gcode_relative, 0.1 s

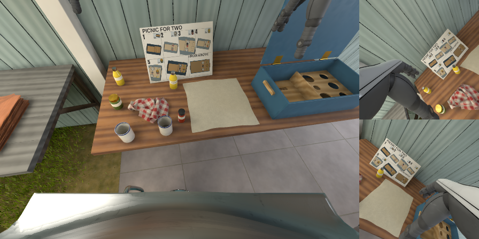R 445 -252 461, 0 0 -100, 100 0 0, 96, tips 15 -12 123, 21 106 124, 4 106 125. L 518 212 516, 0 0 -100, -100 0 0, 96, tips 15 12 123, 21 -106 124, 4 -106 125. Base. Head 0 57. Camera 113 0 628, 54 0 -84, 0 -100 0

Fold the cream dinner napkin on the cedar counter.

M100 (base) 12.1 -29.2 0.7
